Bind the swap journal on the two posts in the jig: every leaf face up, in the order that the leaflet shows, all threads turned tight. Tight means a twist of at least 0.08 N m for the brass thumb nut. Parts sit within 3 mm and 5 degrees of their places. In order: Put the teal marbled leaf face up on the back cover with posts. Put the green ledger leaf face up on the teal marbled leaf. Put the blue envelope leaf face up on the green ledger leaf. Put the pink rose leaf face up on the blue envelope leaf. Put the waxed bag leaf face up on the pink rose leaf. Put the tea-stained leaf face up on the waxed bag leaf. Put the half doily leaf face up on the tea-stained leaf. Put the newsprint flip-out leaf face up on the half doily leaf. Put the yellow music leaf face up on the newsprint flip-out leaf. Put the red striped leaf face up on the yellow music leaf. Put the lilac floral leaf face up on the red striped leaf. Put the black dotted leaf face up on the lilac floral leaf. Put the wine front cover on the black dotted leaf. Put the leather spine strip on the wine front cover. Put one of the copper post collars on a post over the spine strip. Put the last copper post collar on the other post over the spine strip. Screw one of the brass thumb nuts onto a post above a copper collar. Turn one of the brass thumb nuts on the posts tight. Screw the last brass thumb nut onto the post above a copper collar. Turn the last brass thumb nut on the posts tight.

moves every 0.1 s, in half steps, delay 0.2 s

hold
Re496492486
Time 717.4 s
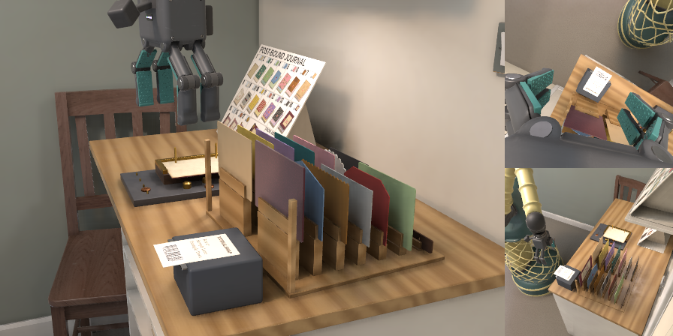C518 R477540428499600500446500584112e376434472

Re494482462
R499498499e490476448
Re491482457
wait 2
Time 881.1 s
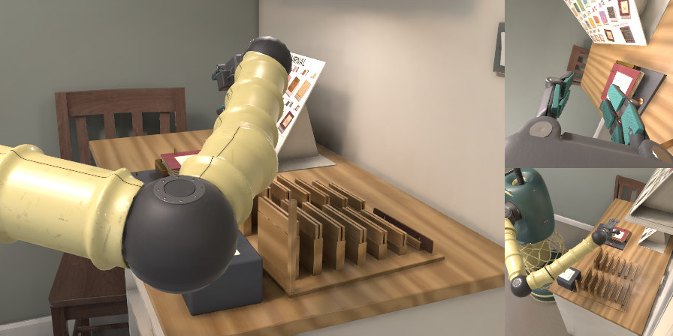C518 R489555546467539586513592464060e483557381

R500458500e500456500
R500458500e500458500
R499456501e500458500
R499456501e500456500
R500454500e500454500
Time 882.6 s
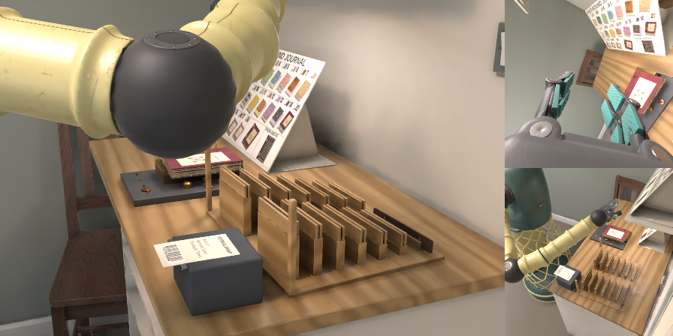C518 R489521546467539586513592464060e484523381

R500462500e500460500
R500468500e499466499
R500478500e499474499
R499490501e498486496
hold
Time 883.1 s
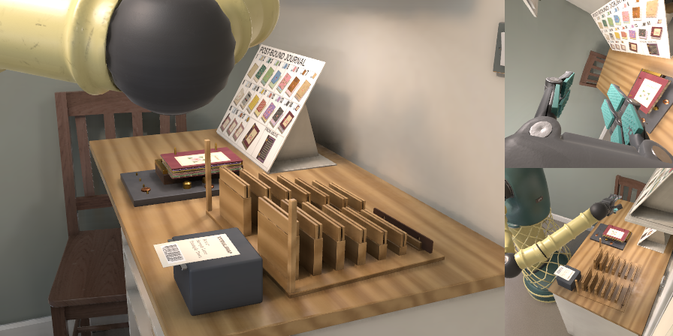C518 R488512546467539586513592464060e483513381

hold
R500498500
hold
R500500500500500500507
R511508488497496494500
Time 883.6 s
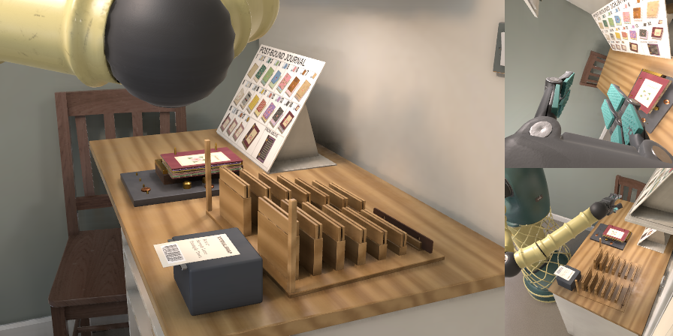C518 R488512546467539586513592464060e483513381

R525518469489490488518
R543528450483486480500
R553540435479480473509
R562546429474478469500
R564546426473480467504
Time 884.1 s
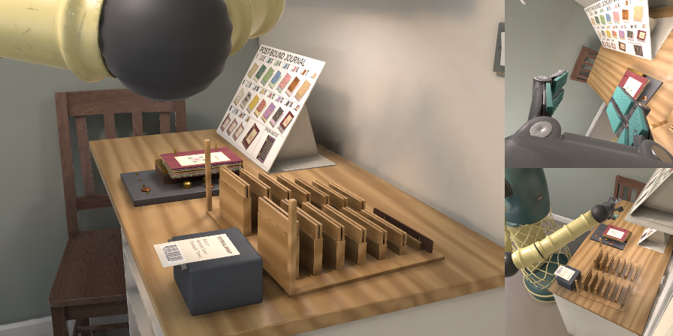C518 R497518536465552578530585457086e483510378

R567548426473484467500
R567550426473486467500e498470487
R570550428471490466500e496472486
R570550434471494466500
R572550435471498466500
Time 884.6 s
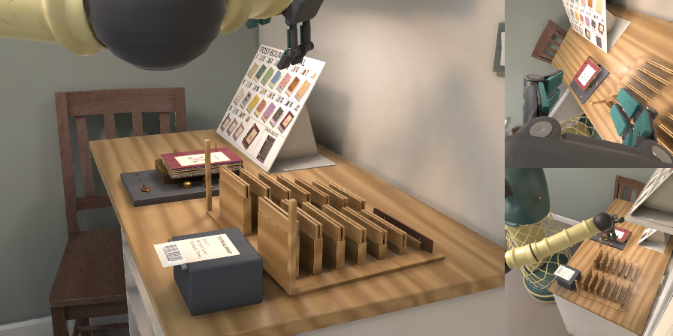C518 R515532516474577558559560446090e482502373

R568550440474502469500
R569548444476508467500
R567548450477514469500
R567548456479520470500
R566548460482524473500e500492497
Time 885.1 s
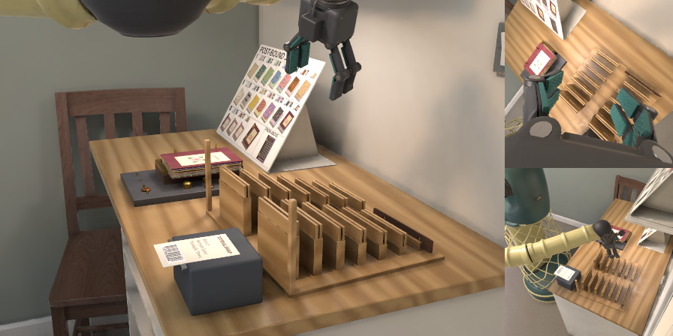C518 R534546500500592539569528434090e481495369

R565546464483528474500e503498503
R562546470485534475500e506498511
R563544478486542474500e511498521
R559544486489548476500
R556544494490552478500
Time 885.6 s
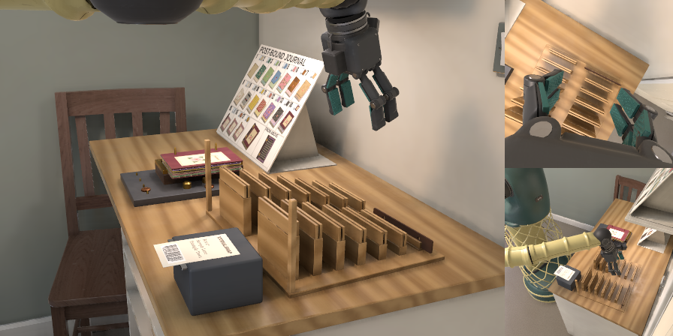C518 R551559491530593520551502414090e481494371

R554544500493556478500
R550542507495562479500
R546540515496566480500e524528587
R544536523498566482500
R540536528496568483500
